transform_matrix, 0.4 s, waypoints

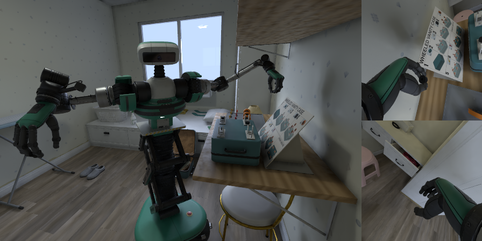R 422 -489 1117, 1 1 -100, 82 -57 0, 42, tips 15 18 125, 21 75 125, 4 76 125, -12 76 122, -28 78 109. L 236 697 1154, -1 0 -100, -100 4 1, 17, tips 15 -31 124, 24 -63 125, 7 -64 125, -10 -43 56, -22 -42 51. Base. Camera 1014 -315 1336, -87 39 -30, 42 91 -4
right matrix: 0.570 0.822 0.008 0.422 0.822 -0.570 0.007 -0.489 0.010 0.003 -1.000 1.117; gripper: 0.042; thumb: 0.015 0.018 0.125; index: 0.021 0.075 0.125; middle: 0.004 0.076 0.125; ring: -0.012 0.076 0.122; little: -0.028 0.078 0.109
left matrix: -0.044 -0.999 -0.008 0.236 -0.999 0.044 0.002 0.697 -0.002 0.008 -1.000 1.154; gripper: 0.017; thumb: 0.015 -0.031 0.124; index: 0.024 -0.063 0.125; middle: 0.007 -0.064 0.125; ring: -0.010 -0.043 0.056; little: -0.022 -0.042 0.051
base: 0.000 0.000 0.000

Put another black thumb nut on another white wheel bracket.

right matrix: 0.570 0.822 0.008 0.423 0.821 -0.570 0.008 -0.490 0.011 0.002 -1.000 1.116; thumb: 0.015 0.019 0.124
left matrix: -0.409 -0.912 -0.009 0.310 -0.913 0.409 0.002 0.564 0.002 0.009 -1.000 1.136; gripper: 0.003; thumb: 0.016 -0.044 0.120; index: 0.022 -0.055 0.123; middle: 0.007 -0.058 0.123
